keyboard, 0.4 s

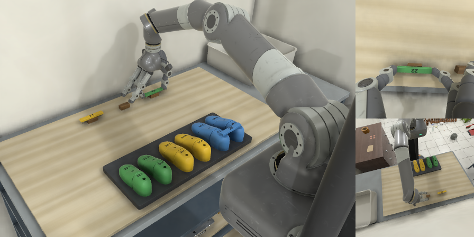R -74 735 1206, -1 100 1, -77 0 -64, 86, tips 0 -57 176, 30 124 158, 0 53 178, -30 120 161. Base. Camera 781, 2 59 81, 100 -3 0

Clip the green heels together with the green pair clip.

> r3 x17 thumb 0 21 -2 index 0 -11 9 middle 0 -26 -5 ring 0 -13 12
